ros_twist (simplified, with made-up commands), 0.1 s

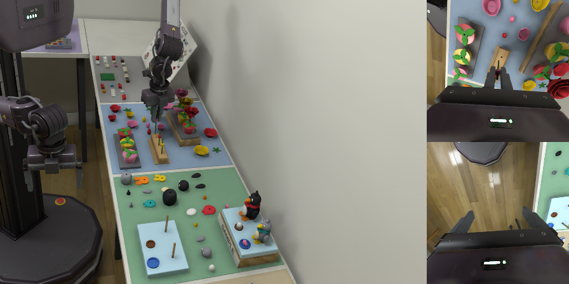R 389 -223 174, 0 0 -100, 71 71 0, 110. L 358 278 124, 0 0 -100, 45 89 0, 11. Base. Camera 1048 -773 975, -32 74 -59, 85 49 16

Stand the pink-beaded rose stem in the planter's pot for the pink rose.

right_twist: {linear: {x: 0.000, y: 0.000, z: 0.000}, angular: {x: 0.00, y: 0.00, z: 0.00}}
right_gripper: {position: 0.110}
left_twist: {linear: {x: 0.002, y: -0.188, z: 0.065}, angular: {x: -0.01, y: 0.00, z: -0.16}}
left_gripper: {position: 0.008}
cmd_vel: {linear: {x: 0.000, y: 0.000}, angular: {z: 0.00}}
